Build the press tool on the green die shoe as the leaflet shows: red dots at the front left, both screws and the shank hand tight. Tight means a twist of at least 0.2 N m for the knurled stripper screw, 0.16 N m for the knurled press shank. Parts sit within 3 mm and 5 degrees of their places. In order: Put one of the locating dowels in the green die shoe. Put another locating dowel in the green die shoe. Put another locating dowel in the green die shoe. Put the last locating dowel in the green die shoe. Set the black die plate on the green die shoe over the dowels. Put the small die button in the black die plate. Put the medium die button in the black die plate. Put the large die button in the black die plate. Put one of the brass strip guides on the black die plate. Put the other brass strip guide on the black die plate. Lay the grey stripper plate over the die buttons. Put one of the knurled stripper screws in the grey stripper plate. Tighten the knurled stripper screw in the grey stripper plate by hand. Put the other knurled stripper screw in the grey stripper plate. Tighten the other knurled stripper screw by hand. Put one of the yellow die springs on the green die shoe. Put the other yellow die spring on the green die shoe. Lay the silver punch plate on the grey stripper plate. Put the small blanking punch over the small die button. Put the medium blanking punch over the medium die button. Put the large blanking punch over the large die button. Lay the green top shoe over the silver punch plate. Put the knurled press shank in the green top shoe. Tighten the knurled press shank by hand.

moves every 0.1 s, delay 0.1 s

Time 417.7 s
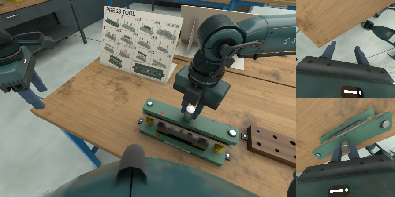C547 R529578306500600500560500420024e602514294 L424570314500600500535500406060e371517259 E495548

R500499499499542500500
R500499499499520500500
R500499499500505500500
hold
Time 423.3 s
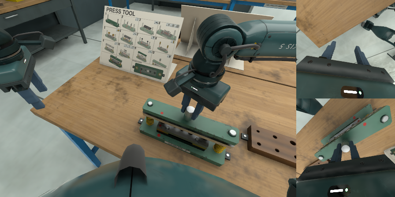C547 R529578306500600499449501586024e603522296 L424569314500600500535500406060e371517259 E495548

R501500500500557499500
R501500500500557499500e501493499
R501500500500556500500
R501500499500555499500
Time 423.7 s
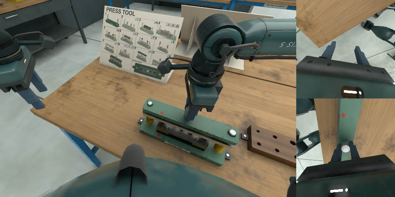C547 R529577306500600499531500595024e602520296 L424569314500600500535500406060e371517259 E495548

R501500499500556500500
R501500499500556500500e501493498
R501500499500556500500
R501500499500556500500
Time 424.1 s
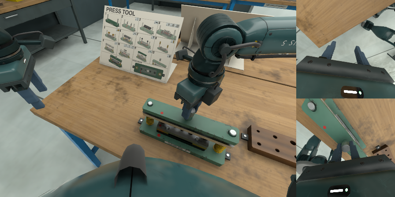C547 R529578306500600500591500542024e602518296 L424569314500600500535500406060e371517259 E495548

R501500499500556500500
R501500499500556500500e500492498
R501500499500556500500
R501500499500556500500
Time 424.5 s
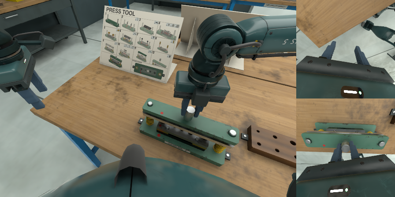C547 R529578306500600500592500460024e602516295 L424570314500600500535500406060e371517259 E495548

R501500499500556500500
R501499499500555500500e498493498
R501499499500550500500
R501499499500531500500
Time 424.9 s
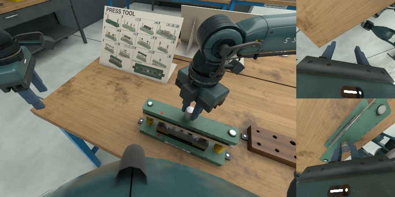C547 R529577306500600500534500406024e602513294 L424569314500600500535500406060e371517259 E495548

R501499499500511500500
hold
hold
R501499499500500500510
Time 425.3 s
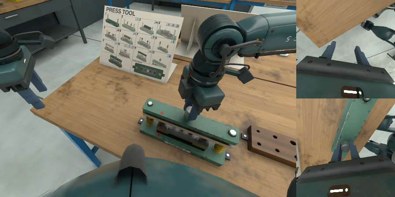C547 R529577306500600500516500401024e602513294 L424569314500600500535500406060e371517259 E495548

R501499499500500500507
hold
hold
R499500501500487500500
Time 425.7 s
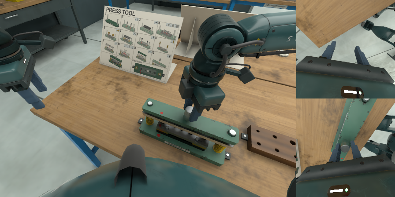C547 R529577306500600499515500401031e602513294 L423569314500600500535500406060e371517259 E495548

R499500500500466500500
R500500500500451500500e500503501
R501501500500445500500
R500500500500445500500
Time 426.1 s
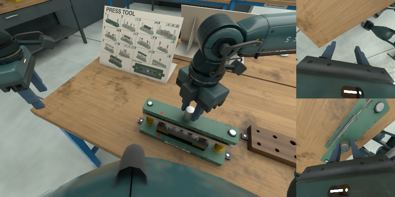C547 R529577306500600499563500423031e602515295 L424569314500600500535500406060e371517259 E495548

R500500500500444500500
R500500500500444500500e500504501
R500500500500444500500
R500500500500444500500
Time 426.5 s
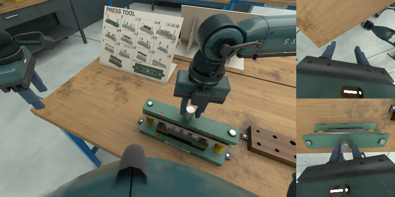C547 R529577306500600499600500495031e602517295 L424569314500600500535500406060e371517259 E495548

R500500500500444500500
R500500500500444500500e499503501
R500500500500445500500
R499500500500445500500
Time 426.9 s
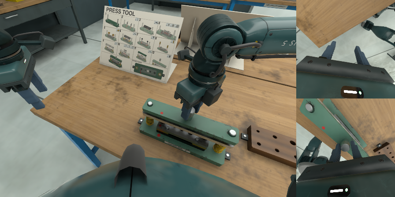C547 R529577306501600499571500571031e602519296 L423569314500600500535500406060e371517259 E495548

R500500500500444500500
R500500500500444500500e501502500
R500500500500444500500
R500500500500443500500
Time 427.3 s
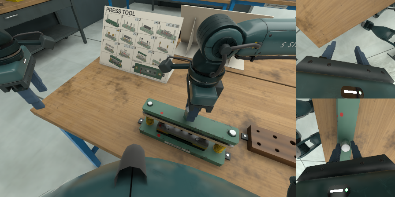C547 R529577306501600500496500600031e603521296 L423569314500600500535500406060e371517259 E495548

R500500500500444500500
R500500501500444500500
R500500500500444500500e500501500
R500500500500444500500
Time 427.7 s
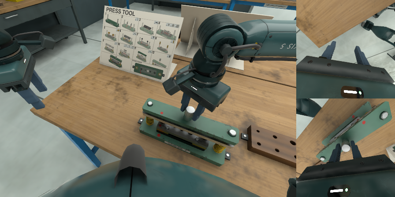C547 R529577306500600500423500564031e603523296 L423569314500600500535500406060e371517259 E495548

R500500500500444500500
R500500500500444499500
R500500500500444500500
R500500500500444500500e500502500
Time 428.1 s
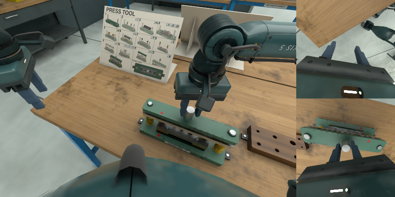C547 R529577306500600500401500485031e603526297 L423569314500600500535500406060e371517259 E495548

R500500500500446500500
R500500500500458500500
R500500500500479500500
hold
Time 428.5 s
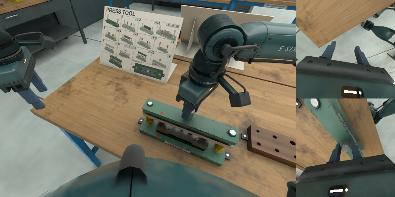C547 R529578306500600499432500426031e603527297 L424570314500600500535500406060e371517259 E495548

hold
R500500500500500500469
hold
hold
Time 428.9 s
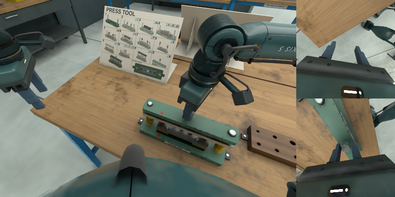C547 R529578306500600499434500425025e603527297 L424570314500600500535500406060e371517259 E495548

hold
R500500500500504500500
R500500500500519500500
R500500500500535500500
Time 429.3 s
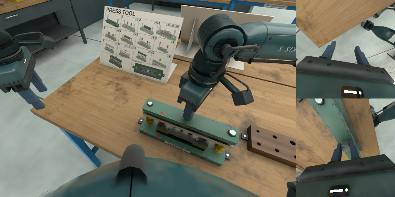C547 R529578306500600500429500429024e603527297 L423570314500600500535500406060e371517259 E495548

R500500500500547500500e498495500
R500500501500553500500
R500500501500556500500
R500500501500556500500e500493499
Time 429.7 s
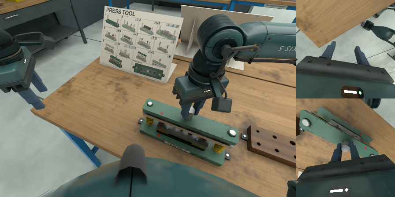C547 R529578306500600500400500492024e603525297 L424570314500600500535500406060e371517259 E495548

R501500500500556500500
R501500500500556500500
R501500500500556500500
R501500500500556500500e500495499
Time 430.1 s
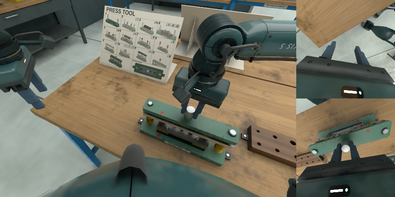C547 R529577306500600500421501561024e603523296 L424569314500600500535500406060e371517259 E495548

R501500500500556500500
R501500500500556500500
R502500500500556500500e501494498
R502500499500556500500
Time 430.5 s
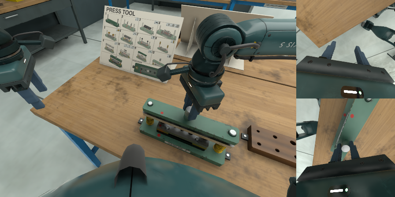C547 R529577306501600499502501600024e602521296 L424569314500600500535500406060e371517259 E495548

R502500499500556500500
R502500499500556500500
R502500499500556500500e500494498
R501500499500556500500
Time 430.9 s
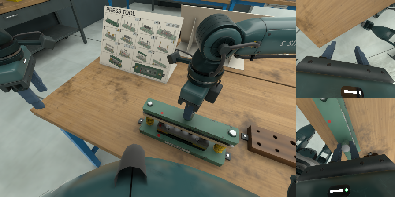C547 R529578306501600499575500566024e602519296 L424569314500600500535500406060e371517259 E495548

R501500499500556500500
R501500499500557500500e500493498
R501500500500558500500
R501500500500557500500
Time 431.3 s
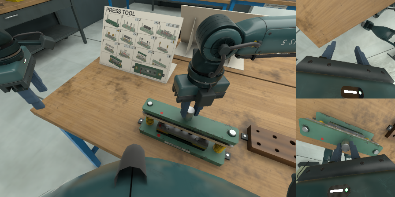C547 R529578306500600499600500490025e602517295 L424569314500600500535500406060e371517259 E495548

R501500500500551499500
R501500500500542500500
R502500500500525500500
hold
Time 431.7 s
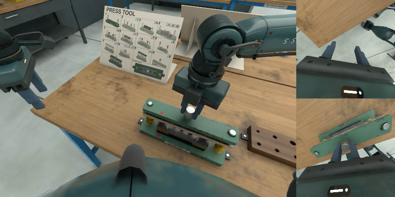C547 R529578306500600499573500431025e602516295 L424570314500600500535500406060e371517259 E495548

hold
R501500500500502499510
hold
hold
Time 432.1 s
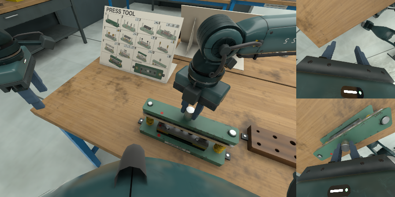C547 R529578306500600499570499428029e602516295 L424569314500600500535500406060e371517259 E495548

hold
hold
hold
R500494499e500494498
R500487499e502490496
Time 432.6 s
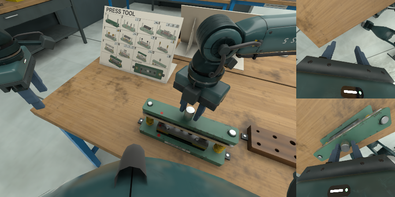C547 R529577306501600499569499428035e602515295 L423569314500600500535500406060e371517259 E495548

R500479500
R501473501
R506477502500502500500
R514485504500506500540
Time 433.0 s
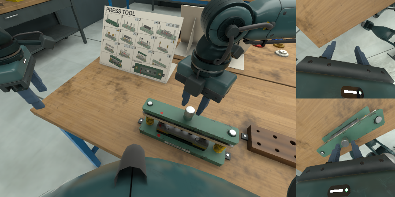C547 R529569306500600500569499428035e602511293 L423569314500600500535500406060e371517259 E495548

R524490508500510500540
R532493511500513500540
R537495513500515500533
R539495513500517500500
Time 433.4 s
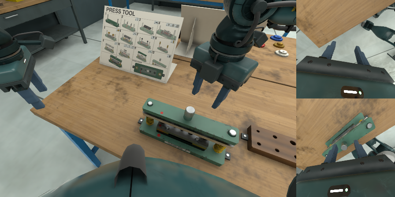C547 R541563309500600499557500418060e612513284 L423569314500600500535500406060e371517259 E495548

R540494513500517500500
R540494514500517500500
R537495513500516500500
R533495511500514500500
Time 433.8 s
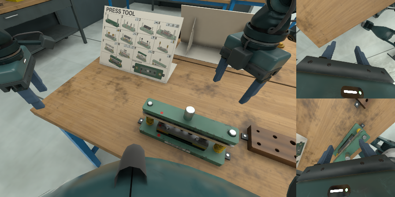C547 R558561315498600499534500406080e621518274 L423569314500600500535500406060e371517259 E495548

R523496508500510499500
R514498505500506499500e504500493
R506499503e502498496
R502499501
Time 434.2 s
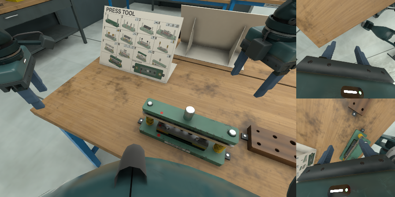C547 R567560317499600499522499402080e623519270 L423569314500600500535500406060e371517259 E495548

hold
R500500500500500500460
R500500500500500500460
R500500500500500500460
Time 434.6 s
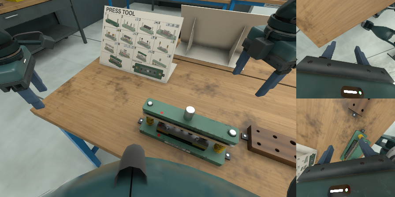C547 R567560317499600499522499402073e623519270 L423569314500600500535500406060e371517259 E495548

R500500500500500500467
hold
hold
hold
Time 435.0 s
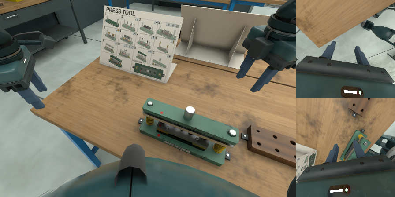C547 R567560317499600499522499402037e623519270 L424569314500600500535500406060e371517259 E495548

hold
hold
hold
hold
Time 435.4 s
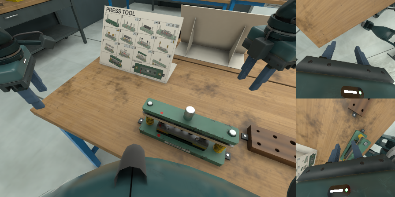C547 R567560317499600499522499402035e623519270 L424569314500600500535500406060e371517259 E495548

hold
hold
hold
hold
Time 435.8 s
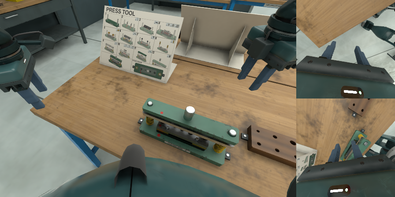C547 R567560317499600499522499402035e623519270 L424569314500600500535500406060e371517259 E495548

done
